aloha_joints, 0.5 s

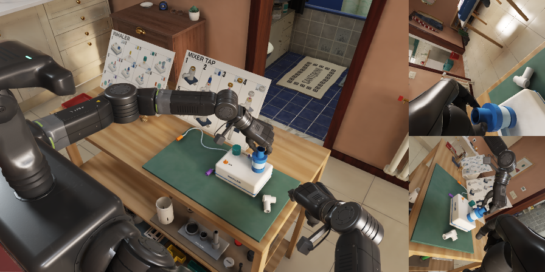R joints 39 88 -39 106 124 -47 -67, 433 -359 202, 34 11 -93, 39 88 25, 37, tips 15 11 125, 15 82 125, 7 43 74, -10 40 66, -22 39 60. L joints 87 -1 -87 56 83 -47 -29, 594 -148 169, 35 5 -93, -17 99 -1, 11, tips 14 -28 124, 15 -64 125, 7 -45 63, -10 -42 56, -22 -42 51. Torso joints 335. Base. Camera -96 -452 883, 59 46 -66, 61 -79 -1
[1.510, -0.025, -1.525, 0.979, 1.445, -0.826, -0.502, 0.12, 0.014, -0.028, 0.124, 0.015, -0.064, 0.125, 0.007, -0.045, 0.063, -0.010, -0.042, 0.056, -0.022, -0.042, 0.051, 0.673, 1.528, -0.688, 1.853, 2.171, -0.814, -1.172, 0.39, 0.015, 0.011, 0.125, 0.015, 0.082, 0.125, 0.007, 0.043, 0.074, -0.010, 0.040, 0.066, -0.022, 0.039, 0.060, 0.335, 0.000, 0.000, 0.000]

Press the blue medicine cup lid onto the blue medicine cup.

[1.486, -0.030, -1.532, 0.970, 1.433, -0.810, -0.506, 0.00, 0.021, -0.063, 0.109, 0.022, -0.031, 0.109, 0.007, -0.045, 0.063, -0.010, -0.043, 0.055, -0.021, -0.042, 0.051, 0.674, 1.525, -0.687, 1.847, 2.171, -0.818, -1.173, 0.39, 0.015, 0.011, 0.125, 0.015, 0.083, 0.125, 0.007, 0.044, 0.073, -0.010, 0.040, 0.066, -0.021, 0.039, 0.060, 0.335, 0.000, 0.000, 0.000]
